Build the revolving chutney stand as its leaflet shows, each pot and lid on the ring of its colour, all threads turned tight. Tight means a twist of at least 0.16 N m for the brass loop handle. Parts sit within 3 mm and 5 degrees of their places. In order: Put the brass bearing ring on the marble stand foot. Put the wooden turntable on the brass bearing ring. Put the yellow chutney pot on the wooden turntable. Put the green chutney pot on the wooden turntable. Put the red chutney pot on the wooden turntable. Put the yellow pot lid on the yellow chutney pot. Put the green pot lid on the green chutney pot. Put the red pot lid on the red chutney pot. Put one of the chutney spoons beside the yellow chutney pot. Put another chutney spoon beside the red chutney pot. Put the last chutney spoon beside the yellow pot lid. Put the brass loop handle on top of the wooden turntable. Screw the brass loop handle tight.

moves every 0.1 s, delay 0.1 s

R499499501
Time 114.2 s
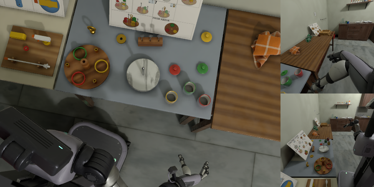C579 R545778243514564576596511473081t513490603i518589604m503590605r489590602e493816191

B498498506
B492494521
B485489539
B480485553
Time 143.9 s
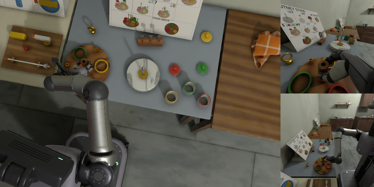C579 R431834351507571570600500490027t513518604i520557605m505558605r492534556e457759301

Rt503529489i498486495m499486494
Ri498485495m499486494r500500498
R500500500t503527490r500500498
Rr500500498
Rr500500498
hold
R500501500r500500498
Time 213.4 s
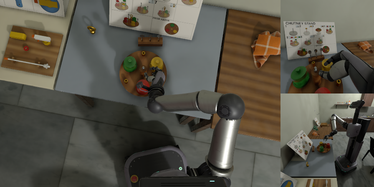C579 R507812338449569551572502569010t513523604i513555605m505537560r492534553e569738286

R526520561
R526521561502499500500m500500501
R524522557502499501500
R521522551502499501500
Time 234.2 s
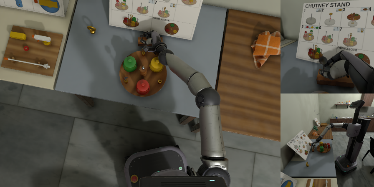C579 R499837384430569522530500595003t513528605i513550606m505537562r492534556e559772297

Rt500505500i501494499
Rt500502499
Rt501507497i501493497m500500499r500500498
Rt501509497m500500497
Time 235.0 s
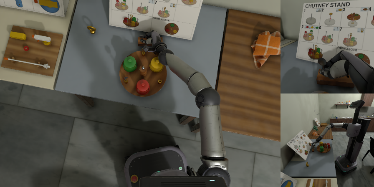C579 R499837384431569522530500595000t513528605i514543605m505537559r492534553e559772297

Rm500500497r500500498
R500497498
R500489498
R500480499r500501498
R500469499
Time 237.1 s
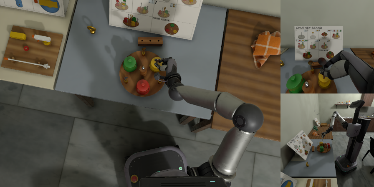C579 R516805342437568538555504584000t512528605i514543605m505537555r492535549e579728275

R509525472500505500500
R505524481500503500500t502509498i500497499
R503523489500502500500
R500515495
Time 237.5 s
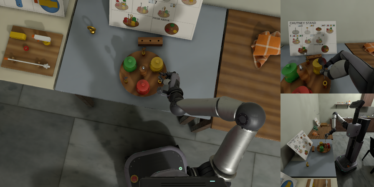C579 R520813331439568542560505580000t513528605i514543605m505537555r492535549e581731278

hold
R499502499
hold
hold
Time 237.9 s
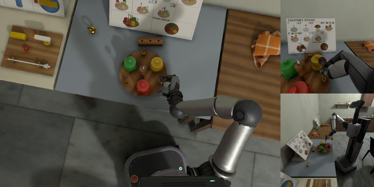C579 R520818330440568542561505579000t513529605i514544606m505537555r492535549e580734280

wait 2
R500500500
R500502501
R500503501
R500503500
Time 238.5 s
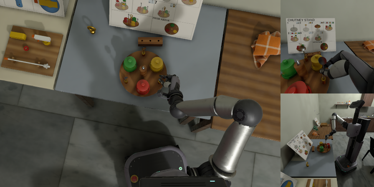C579 R520818330440568542560505579000t513529605i514544606m505537555r492535549e581734280

R500504500
R499506499
R499505499
hold
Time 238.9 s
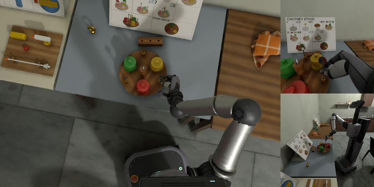C579 R520820330440568542561505579000t513529605i514544606m505537555r492535549e580735281

hold
hold
R499506499
R499512499
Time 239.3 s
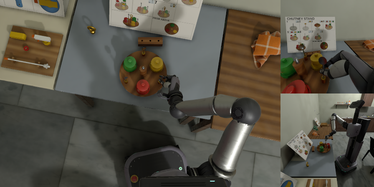C579 R520820330440568542561505579000t513529605i514544606m505537555r492535549e580736282

R499517499
R499516499t501506498i501497499
R499511499t500502500i500499500
Rt500499500i500501500
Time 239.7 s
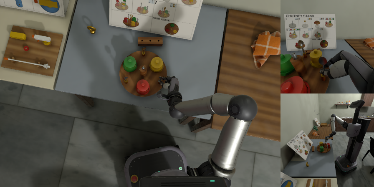C579 R520826330440568542561505579000t513529605i514544606m505537555r492535549e579739284

Rt500498500i499502501
Rt500497499i499504500
Rt500496500i499506501
Rt500496500i499509500m500500503r500499503
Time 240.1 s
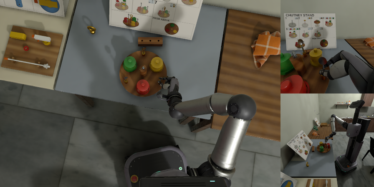C579 R520826330440568542560505579003t513526605i514546606m505537555r492535549e578740285

Rt500499500i499506500m500500502r500499504
Rt500502500i500503499m500498504r500499505
Rm500499503
R500499498t500499500i500503500m500499503r500500502
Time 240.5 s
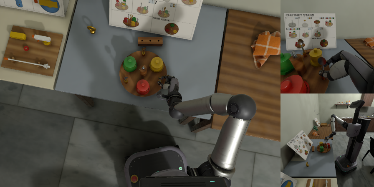C579 R520827330440568542560505579007t513525605i513552606m505536559r492534553e578740285

R505494495r500500501
R511490489m500501502
R516487479r500500501
R517488471
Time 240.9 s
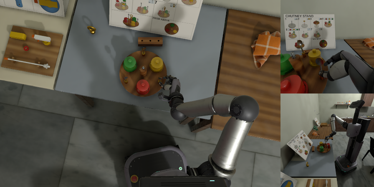C579 R523825328440568542561505579009t513523605i513555606m505536561r492534555e580739284

R511491476
R505495486
hold
hold
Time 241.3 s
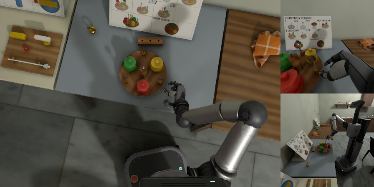C579 R527822321440568542560505580010t513523605i513555606m505536562r492534555e585736280

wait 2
R499500500
Re502502505
R499501500e500501508
Re498498511
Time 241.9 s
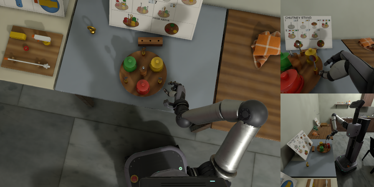C579 R527822321440568542560505580010t513523605i513555606m505536562r492534555e586736280

Re495496513
R499500499e494495514
Re494495514
Re494496513
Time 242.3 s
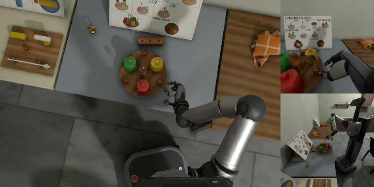C579 R527822321440568542560505579010t513523605i513555606m505536562r492534555e584735284

Re494496512
Re494496511
R499499499e494495510
Re495496509
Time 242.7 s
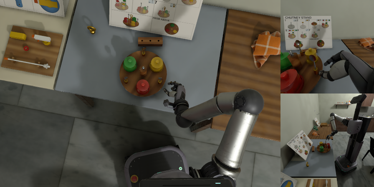C579 R527822321440568542560505580010t513523605i513555606m505536562r492534555e582734288

Re496496507
R499499499
hold
hold
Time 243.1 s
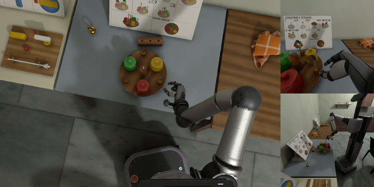C579 R526822321440568542560505579010t513523605i513555606m505536562r492534555e580733291

R501499496
R509504479500499500500
R518510463
R524515461500501500500
R523516476500504499500
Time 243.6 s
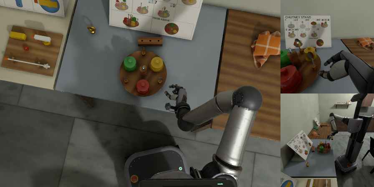C579 R528823318439568542560505580010t513523605i513555606m505536562r492534555e582734291

R514512509500506499500
R503507539499508498500
R494500559500508498500
R490495565500508498500
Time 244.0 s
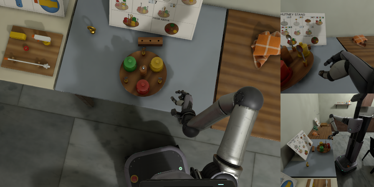C579 R535828315442568545565504576010t513523605i513555606m505536562r492534555e584738292

R490490566500508498500
R490485565500508498500
R491479563500508498500
R491473560500507498500
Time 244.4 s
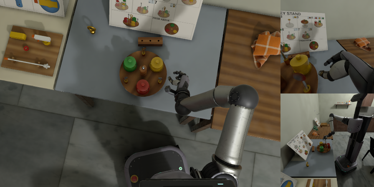C579 R532826338449570550572503570010t513523605i513555606m505536562r492534555e578735292

R493466557500507498500
R495460553500507498500
R496454549500506499500
R497450545500505499500
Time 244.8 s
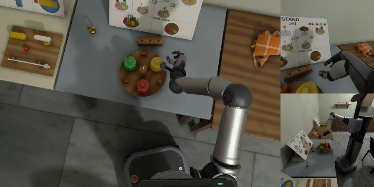C579 R530816358455571554577501563010t513523605i513555606m505536562r492534555e572731292

R498453542500505499500
R499462540500505499500
R499483533500504499500
R500505525500503499500
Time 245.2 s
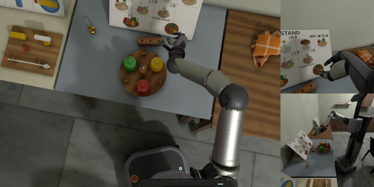C579 R530802372458572556581501559010t513523605i513555606m505536562r492534555e567726290

R500522515500502499500
R500528508
R499528502
R499524499
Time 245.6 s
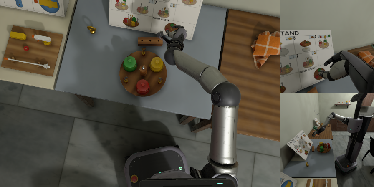C579 R530805381461572557583500556010t513523605i513555606m505536562r492534555e563732293

R500515499
R500507499
hold
hold
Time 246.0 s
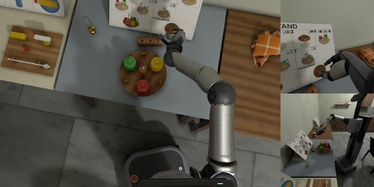C579 R530812381461572557583500556010t513523605i513555606m505536562r492534555e562736295

hold
B501502500
B503509500
B507519500
B511530500
